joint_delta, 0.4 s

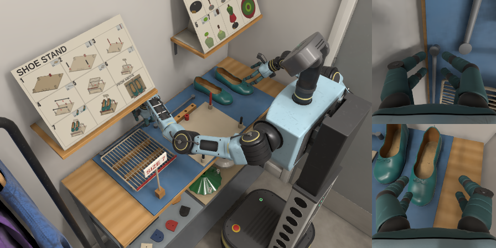R joints -22 38 20 134 -133 69 -90, 452 -320 91, 68 18 -71, 26 -97 0, 93, tips 19 -55 131, 19 54 131, -19 54 131, -19 -54 131. L joints 61 19 -40 51 40 -84 16, 671 247 51, 27 0 -96, -96 0 -27, 28, tips 19 22 131, 19 -22 131, -19 -22 131, -19 22 131. Torso joints 679. Base. Camera -241 875 1253, 46 -47 -75, -73 -68 -2

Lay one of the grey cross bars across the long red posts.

R500500500500500500500501t500500500i500500500m500500500r500500500 L503479496443495539477499i500500500m500500500r500500500 B500500500
